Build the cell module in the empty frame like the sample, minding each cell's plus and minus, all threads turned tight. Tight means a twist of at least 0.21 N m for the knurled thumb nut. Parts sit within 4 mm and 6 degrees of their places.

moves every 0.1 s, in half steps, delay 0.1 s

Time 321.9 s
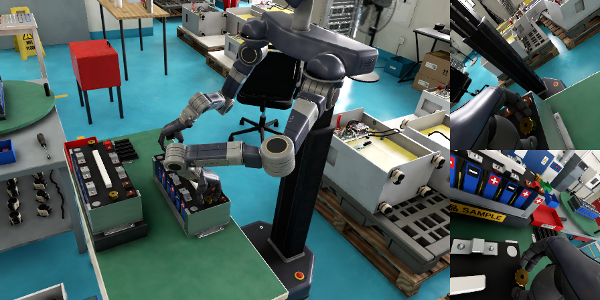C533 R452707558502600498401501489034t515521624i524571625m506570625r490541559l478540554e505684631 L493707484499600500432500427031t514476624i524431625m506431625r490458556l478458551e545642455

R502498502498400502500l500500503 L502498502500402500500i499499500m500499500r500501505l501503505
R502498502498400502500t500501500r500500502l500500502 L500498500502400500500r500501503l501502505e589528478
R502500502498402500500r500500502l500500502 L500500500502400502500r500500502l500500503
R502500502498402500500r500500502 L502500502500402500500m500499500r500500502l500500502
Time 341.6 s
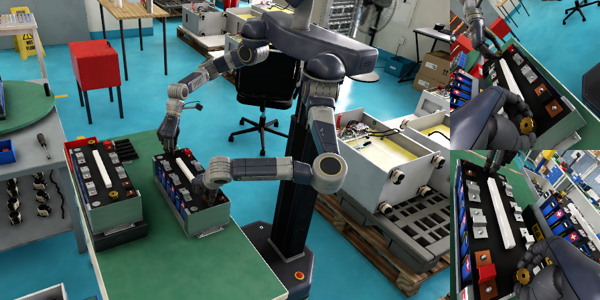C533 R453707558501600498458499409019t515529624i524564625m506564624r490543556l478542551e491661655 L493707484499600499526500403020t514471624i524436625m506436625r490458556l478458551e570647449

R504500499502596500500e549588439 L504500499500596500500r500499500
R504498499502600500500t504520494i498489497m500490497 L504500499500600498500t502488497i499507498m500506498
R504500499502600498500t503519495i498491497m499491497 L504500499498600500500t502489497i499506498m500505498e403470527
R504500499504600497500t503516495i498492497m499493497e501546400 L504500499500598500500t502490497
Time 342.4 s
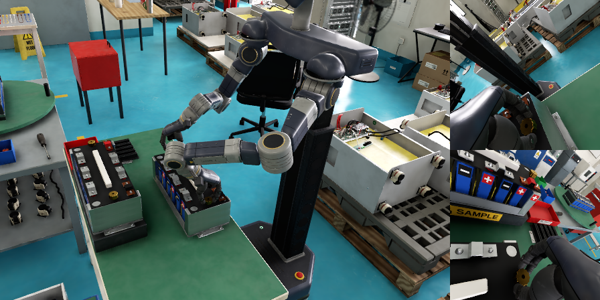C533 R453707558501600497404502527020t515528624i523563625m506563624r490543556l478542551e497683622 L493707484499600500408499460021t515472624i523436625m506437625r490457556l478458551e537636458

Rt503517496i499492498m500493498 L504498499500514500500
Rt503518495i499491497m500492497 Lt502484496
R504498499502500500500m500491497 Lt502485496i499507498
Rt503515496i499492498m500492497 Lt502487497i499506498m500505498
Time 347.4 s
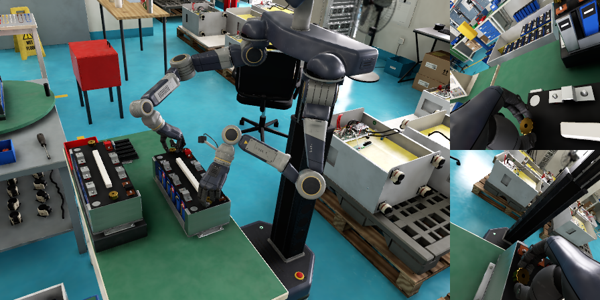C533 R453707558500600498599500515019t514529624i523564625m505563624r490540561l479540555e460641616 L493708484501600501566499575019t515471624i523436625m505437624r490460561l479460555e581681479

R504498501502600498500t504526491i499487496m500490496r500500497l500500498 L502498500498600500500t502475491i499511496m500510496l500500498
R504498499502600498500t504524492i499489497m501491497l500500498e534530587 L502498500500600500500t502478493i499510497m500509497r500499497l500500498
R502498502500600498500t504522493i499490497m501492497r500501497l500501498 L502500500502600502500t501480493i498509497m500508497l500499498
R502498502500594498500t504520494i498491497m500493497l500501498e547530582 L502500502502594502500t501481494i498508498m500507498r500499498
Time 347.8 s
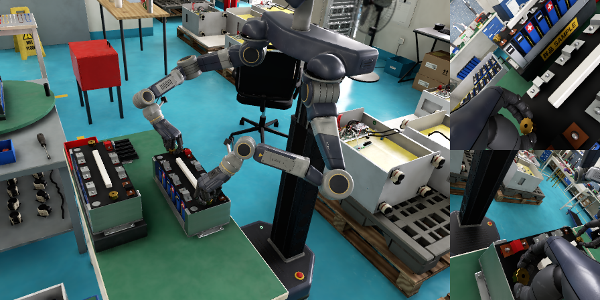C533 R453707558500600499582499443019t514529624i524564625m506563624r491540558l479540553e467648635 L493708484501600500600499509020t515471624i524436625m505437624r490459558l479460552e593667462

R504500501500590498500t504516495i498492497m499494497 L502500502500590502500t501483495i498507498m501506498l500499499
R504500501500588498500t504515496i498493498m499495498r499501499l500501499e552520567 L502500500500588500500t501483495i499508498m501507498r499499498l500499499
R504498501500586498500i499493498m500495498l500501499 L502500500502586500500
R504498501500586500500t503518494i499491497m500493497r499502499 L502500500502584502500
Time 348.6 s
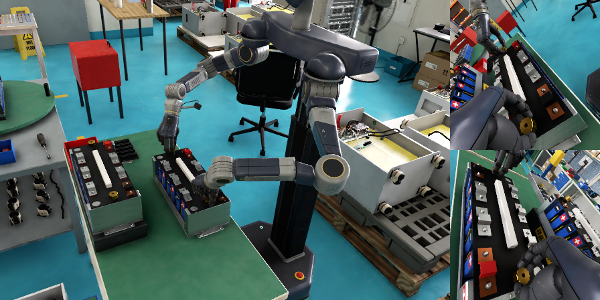C533 R453707558502600499466499406019t514530624i524564625m506564624r490543556l478542551e487657656 L493708484500600500534500406020t515471624i524436625m507436625r490457556l478458551e574649449

R506498499502588500500 L502500502500588500500i499507498m499507497e409476504
R504498499502596498500t504522493 L502500502500594500500t500486496
R504498497500598500500 L502500500500598500500m500506498e402470519
R504498497500600500500t504521493i498488496m500490496 L502500500500598500500m500505498
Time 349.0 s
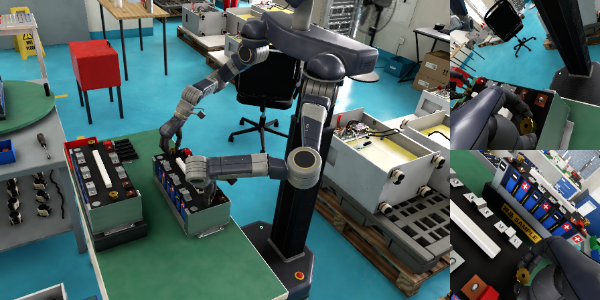C533 R453707558502600498413500450019t515529624i524564625m506563624r490543556l478542551e497673646 L493708484500600500464500407020t515471624i524436625m506436625r490457556l478458551e554644452

R504498499502600500500t504520494i498490497m500492497e507554399 L502500502498598500500e416470531
R504498499502600500500t504518494 L502500502498598500500
R504498499502588500500t504517495i498491497m500493497e480516410 L502500500500586500500
R504498499502566500500m500494498 L504500499500566500500
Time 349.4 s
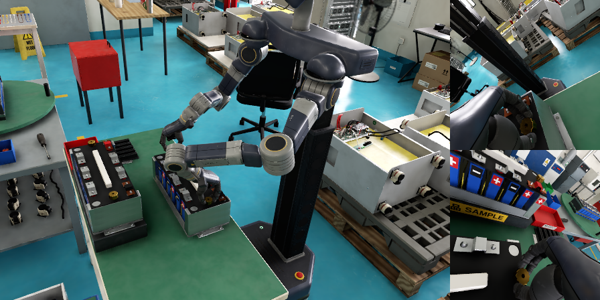C533 R453707558501600497402502521020t515529624i523564625m506563624r490543556l478542551e497682626 L493708484500600500412500453020t515471624i524436625m506436625r490457556l478458551e538638458

R504498499500540500500t503516496 L504498501500540500500
R504498499500518500500t503517495 L502498502500516500500t501485496m500507498
hold
hold
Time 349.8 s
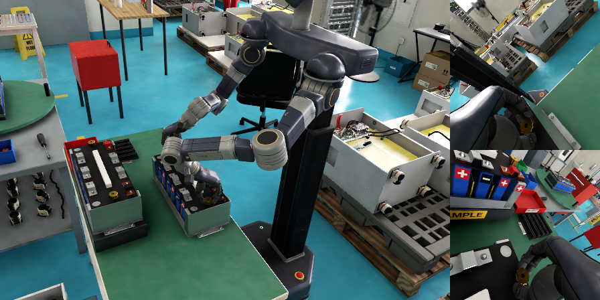C533 R453707558501600497408502539020t516529624i523564625m506563624r490543556l478542551e495682621 L493708484500600500405500470020t515471624i524436625m506436625r490457556l478458551e536637460

R502498500500498500500t502512497i499493498m500495498 Lt501489497i499505498m500505498
Rt500503499i500498499m500498499 L504500499500498502500t500497499i500501499m500501499
R502498500500498500500t500499500i500501500m500501500 Lt500501500i500499500m500499500
R502498500500494500500t500498500i500502500m500502500 L502498502500494500500t500502500i500498500m500497500
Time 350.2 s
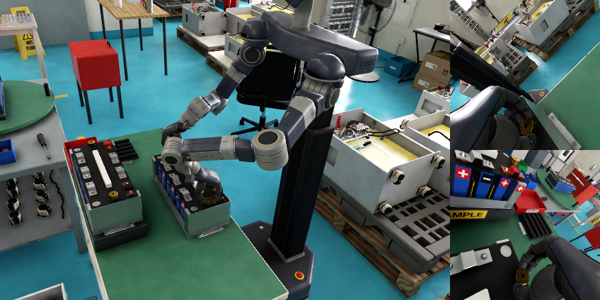C533 R453707558501600498407502538022t516528624i523565625m506564624r490543556l478542551e495682621 L493708484499600501405499469023t514473624i524435625m506435625r490457556l478458551e536637459

R502500500500478502500t500497500i500503500m500504500 L502498502500478500500t500503500i500496500m500496500e503498495
R502500500498460502500t500495500i500504500m500505500e512500538 L502500500500458500500t500504500i500495500m500495500
R502498502498434500500t500496500m500505500r500498503l500499501 L502500500500434500500t500504500r500501502l500501501
R502498502500412502500m500503501r500498506l501498505e517480584 L502500502500412500500r500502506l501502505
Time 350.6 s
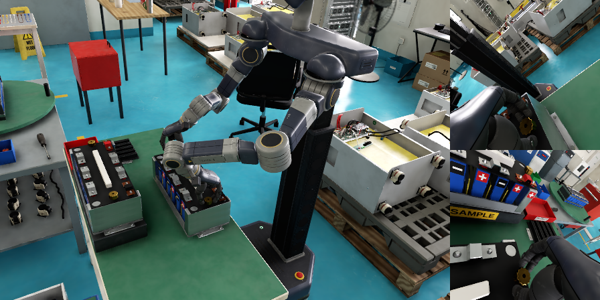C533 R453707557501600498400502507031t515523624i523570625m506569625r490542556l478541551e498682629 L493708484500600500419500441031t514476624i524431625m506430625r490457556l478458551e541639456

R502498502498402502500i500501500r500499505l500498504 L502498502500402500500t501501500r500502504l500502504
R502498502498400502500r500500503l501498504e486446596 L502498502500402500500r500502507l501501506e582528472
R502500502498400502500r500500502l501498503 L502498502500402500500l500501504
R502500502498402500500r500500502l501499503 L502498500500402500500r500501505l501501504e594524481
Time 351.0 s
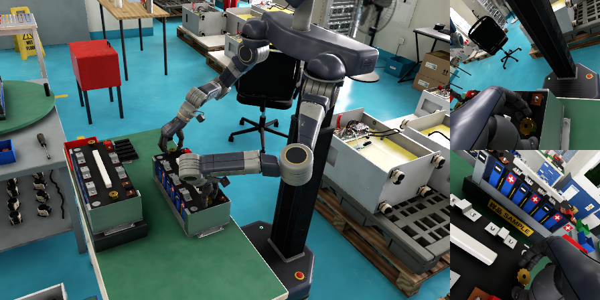C533 R453708557501600499423500436033t515522624i523570625m506571625r490541562l479538556e496671649 L493708484500600500482499402033t515478624i524430625m506430625r490460564l479461558e559645451

R500498502498408500500r500500502 L502498500500406500500r500500502l500500502
R498498502498412502500r500500502 L502500502500412500500
R498498502498414502500r500500502l500501501e448438504 L502500502500416500500r500500501e580516501
R498496500498418500500r500500502 L502498500500418500500
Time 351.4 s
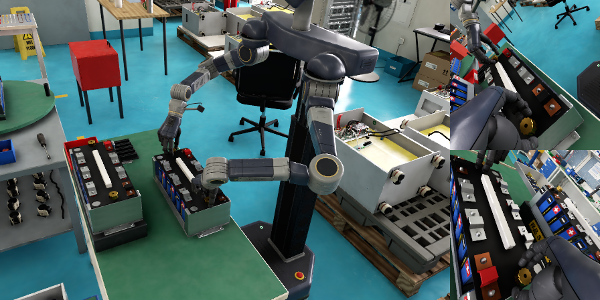C533 R453708558501600499473500404033t515522624i523570625m506571625r490541564l479538558e487656657 L493708484500600499542499409033t515477624i524430625m506430625r490460566l478461559e574649449

R500496498498418500500l500501501 L502498500500418500500
R502498498498414502500 L503500504500416500500e558534523
R502498500498412502500 L503500504500414500500
R502498500498414500500 L502500502500414500500e534550538
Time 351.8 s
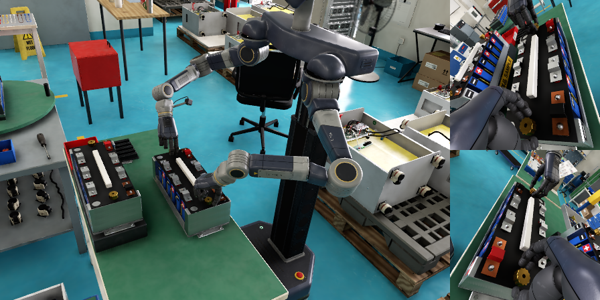C533 R453707558501600499544499410033t515522624i523570625m506571625r490541566l479539559e475650647 L493708484501600500591499459033t515477624i524430625m506430625r490460566l478461560e591656454

R502498500498414500500 L502500500500414500500
R502498502498410502500e450474420 L500498500500408500500
R502500502499404504500 L500498500498404500500
R500500502501402504500 L502500498498400500500
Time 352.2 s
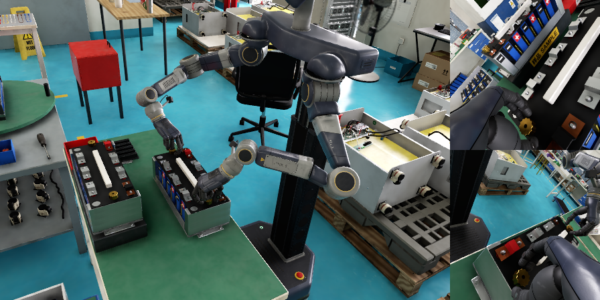C533 R453707558500600498591499459033t515522624i523570625m506571625r490541566l479539559e465645631 L493707484500600501596500527033t515477624i524430625m506430625r490460566l478461560e592671467

R500500500500402502500e467468407 L502500498500400498500
R502498500500400502500 L502502500500400498500e421548563
R502498502498402502500 L504504499499400496500
R502500502498416502500 L506502501497414496500
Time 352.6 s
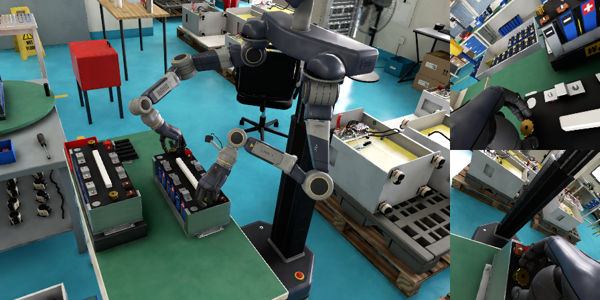C533 R453707558500600498594500534033t515522624i523570625m506571625r490541566l479539559e459639612 L493707483499600501551499586033t515477624i524430625m506430625r490460566l478461560e577683482

R502500502500438502500 L505502503498436498500e435500513
R502498502500464502500 L503500504500464498500
R502498500500486500500 L502500502500486498500
hold
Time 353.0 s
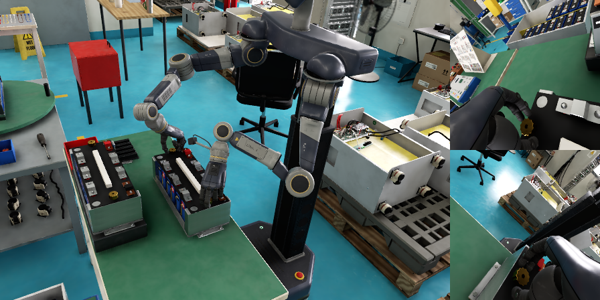C533 R453707558500600498579501561033t515522624i523570625m506571625r490541566l479539559e459637607 L493707484500600501521499598033t515477624i524430625m506430625r490460566l478461560e568683483

hold
R502500502t500501500i500499500m500498500 L504500499500502500500t500498500m500501500
R503500504500502500500t500505500i500495500m500495500 Lt500495500i500504500m500505500
Rm500495500 L502500502500502500500
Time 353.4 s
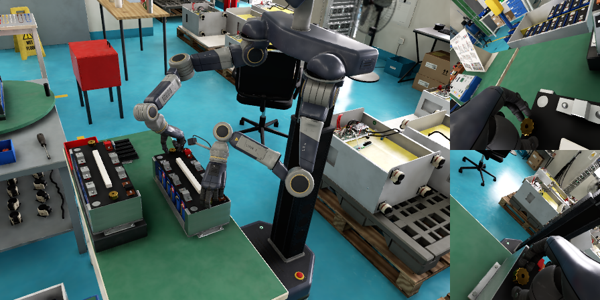C533 R453707558501600498579501561030t515524624i523569625m506569625r490541566l479539559e459637607 L493708484500600501522499598031t515476624i524430625m506431625r490460566l478461560e568683484

R504500501500502500500t500504500i500495500m500495500 L502498502t500495500m500505500
Rt499500500i501500500m500499500 L502498502500502500500t500499500i500504500m500503500
R502498502500506500500t500507498i500498499m500497498r500500499l500500499 L502500500500506500500t500497499i499500500m500501499r500500499
R502498502500522500500t501518495i499493498m500493497r500500497l500500497e500500508 L502500500500520500500t501486496i499505499m500505498r500500498l501500498
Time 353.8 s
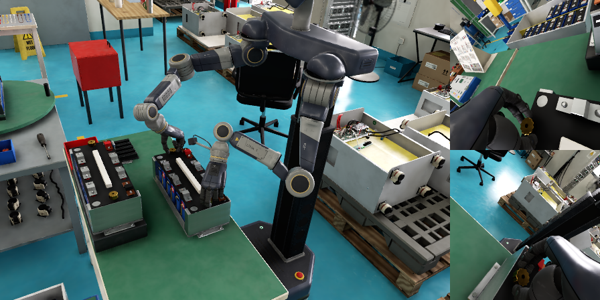C533 R453707558501600498581501559024t515526624i524565625m506565625r490541566l478539559e459637608 L493708484500600501524499597024t515473624i524435625m506436625r490460566l478461560e569683483

R502500502500540500500t503528490i498488496m500488495l501500497 L502498502500540500500t502475492i498509497m500510496r500500497
R502498502500566500500t504528490i498488496r500500497 L502498500500566500500t502472489i498512496m500512495r500500497l501500497e562496484
R504498501500588498500t504528490i498487496m499488495r500500497l501501498 L502498498500588502500t502472490i498513496m500513495r500500497e579484466
R504498501500598498500l501501498e517528574 L502498500500598502500r500500497l500500497
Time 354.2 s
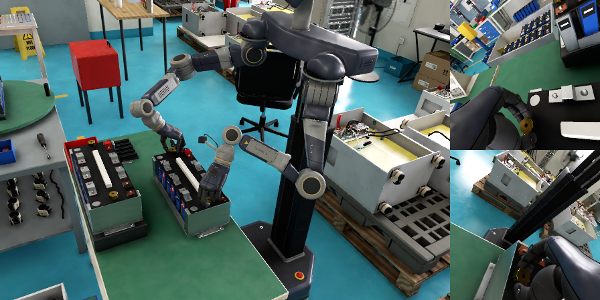C533 R453708558500600498597501524019t515529624i523563624m506563624r490541562l479539556e459639613 L493708484501600501559499581020t516471624i523436625m506437624r490460563l479461557e577683482

R504498501500600498500i498488496r500500497l500500498 L502498500500600502500r500500497
R502500502500600498500t504526491i499490497m500490496l500500498e532528588 L502498500500600500500t502474490i499511496m499511495r500500497l500500498
R502498502499600496500t503523492i499491497m501491496r500501497l500500498 L502500502500600500500t501477492i499510497m499510496r500500497l500499498
R504498501499598496500t503521494i499492498m501492497l500501498e547526584 L502500502502596500500t501479493i499509497m499509496l500499498
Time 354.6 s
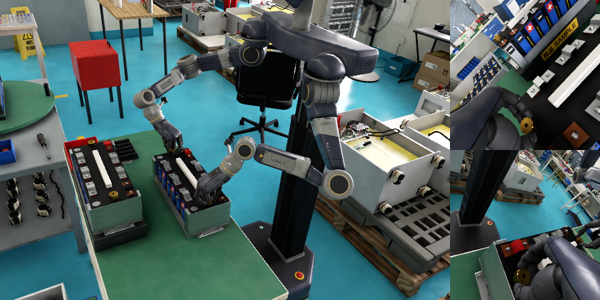C533 R453708558500600498582499443019t514529624i524563625m505563624r490541559l479540553e467647636 L493708484501600499600499508020t516470624i524436625m506437625r490460559l479460554e593668464

R504500501500594498500t503518495i499493498m500492497r500501498l500501498 L504500501502592502500t501481494m500509497r500499498l500499498
R504498501500592498500t503517495m500493497r500501498 L504500499502590502500t501482494l500499498
R504498501500590498500t503515496i498493498l500501499e549512562 L502498500502590500500
R504500501500590498500t503514496i498494498m500493497r500501499 L502498502500590500500r499499499l500499499
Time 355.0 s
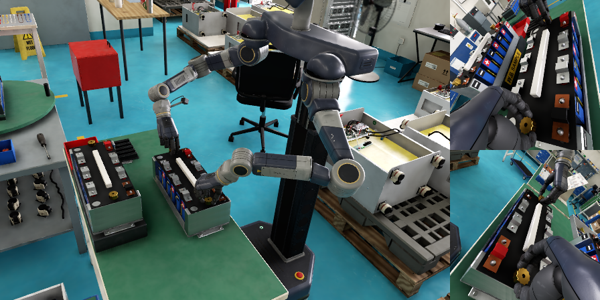C533 R453708558501600499526498403020t514529624i524564625m506564625r490542557l478541551e478651651 L493708484501600500582499443020t516470624i524435625m506436625r491459557l478459552e589653452

R505500503502588498500e552530535 L502498502500588502500
R505500503500586498500t504517495i499492497m499491497 L502498502502588500500
R504500501500588500500t504520494i499489497m499489496e551554502 L502498502502588500500t500482494m500510496r500498499
R506500501502588500500t504523492i498488496m500488495 L502498502500588500500
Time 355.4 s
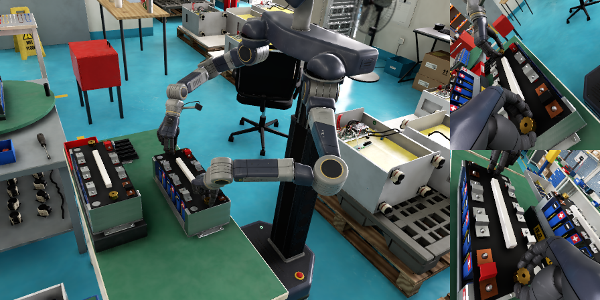C533 R453708558501600499461499408019t515529624i524564625m506564625r490542556l478542551e489659656 L493708484500600500529500404020t515470624i524435625m506436625r490458556l478458551e573649450

R504500499500592498500t504524492i498487496m500488495 L504498501498592500500
R504500499500598498500t504523492 L504500501500596500500e399472514
R504498499502600500500 L504500501500600500500
R504498499502602500500t503522493i498488497m500489496 L504498501500600500500
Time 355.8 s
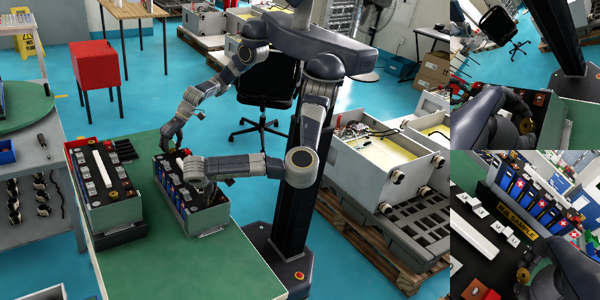C533 R453708558501600498410500457019t515529624i524564625m506563624r490542556l478542551e499676643 L493708484499600500457500410020t514471624i524436624m506436625r490457556l478458551e553644452

R504498499500602498500t503521493i498489497m500490496e502546398 L504498501498600500500t503480494e416468531
R504498501500598498500t502519494i498490497m500491497 L504498501498596500500
R504500501502578500500t502517494i499491497m500492497 L504498501500578498500
R504498501502556500500t502516495i499492497m500493497 L504498499500556498500
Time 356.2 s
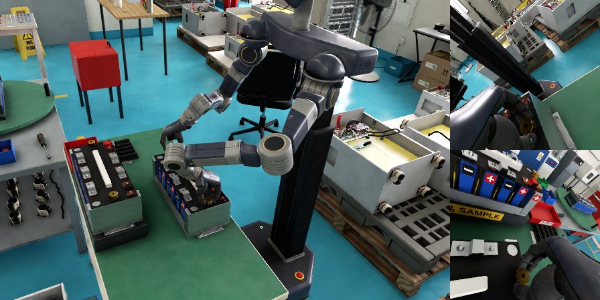C533 R453708558501600497403502525019t515529624i524564625m506563624r490542556l478542551e499683624 L493708484500600501409500458020t515471624i524436624m506437625r490457556l478458551e538639458

R504498501502530500500t502514496i499493498m500493498 L504498499498530500500e482486510
R504498499500510500500t502512497i498494498m500495498
R504498499500502500500t501510497i499495498 Lt501481494i499508498m500508497
hold
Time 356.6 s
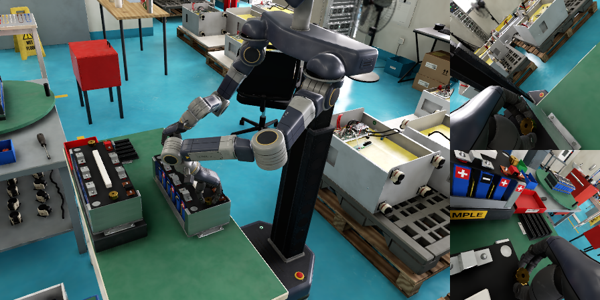C533 R453708558501600497408502539020t516529624i524565625m506564625r490542556l478542551e497683620 L493708484500600500404500471020t515471624i524436625m506437625r490457556l478458551e536637460

Rt501508498i499495499m500496499 Lt501486496i499506499m500506498
Rt500503500i499498500m500499500 Lt500495499i499502499m500502499
R504498501500498500500t500499500i500501500m500501500 Lt500501500i500499500m500499500
Rt500498500i500502500m500502500 L504500499500496502500t500502500i500498500m500498500
R502500502500496500500t500497500i500503500m500503500 L504500499500494502500t500503500i500497500m500497500
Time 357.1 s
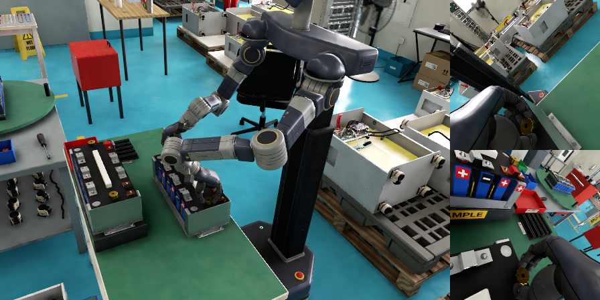C533 R453707558501600498407502538023t515527624i524566625m506565625r490542556l478542551e497683620 L493708484500600500405500470023t515473624i524435625m505436625r490457556l478458551e536637459

R502500500500478500500t500496500i500504500m500504500e502500520 L504500499500478500500t501504500i500496500m500496500
R502500500500458502500t500496500 L502500502500458500500i500498500
R500498502498434502500e523496563 L500498502500432500500i500499500m500497500r500501501l500501501
R500498502498412502500m500501500r500499502l501498502 L500498502500412500500t500501500i500499500r500503503l500500503
